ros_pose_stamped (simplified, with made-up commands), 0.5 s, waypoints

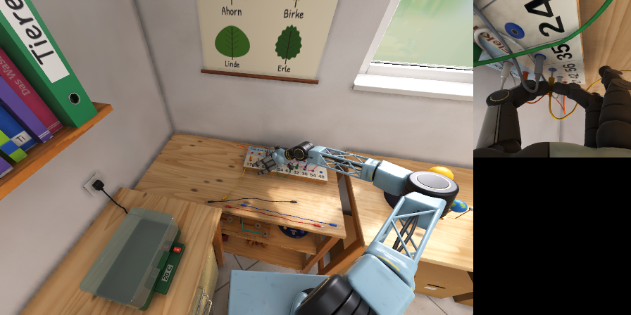R 846 66 75, 44 56 -71, -81 58 -4, 4, tips 0 -16 159, 30 95 176, 0 11 161, -30 94 177. Base. Camera 21 207 933, 70 4 -72, 5 -100 0
pose: {position: {x: 0.8462, y: 0.0660, z: 0.0751}, orientation: {x: -0.428, y: 0.818, z: 0.159, w: 0.349}}
gripper: {position: 0.0040}
thumb: {thumb_x: 0.0000, thumb_y: -0.0160, thumb_z: 0.1589}
index: {index_x: 0.0303, index_y: 0.0950, index_z: 0.1762}
middle: {middle_x: 0.0000, middle_y: 0.0112, middle_z: 0.1608}
ring: {ring_x: -0.0303, ring_y: 0.0945, ring_z: 0.1766}
base: {forward: 0.0000, left: 0.0000, turn_left: 0.000}

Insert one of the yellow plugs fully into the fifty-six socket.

pose: {position: {x: 0.8462, y: 0.0659, z: 0.0671}, orientation: {x: -0.427, y: 0.819, z: 0.159, w: 0.349}}
gripper: {position: 0.0000}
thumb: {thumb_x: 0.0000, thumb_y: -0.0003, thumb_z: 0.1486}
index: {index_x: 0.0303, index_y: 0.0953, index_z: 0.1761}
middle: {middle_x: 0.0000, middle_y: -0.0126, middle_z: 0.1446}
ring: {ring_x: -0.0303, ring_y: 0.0944, ring_z: 0.1767}
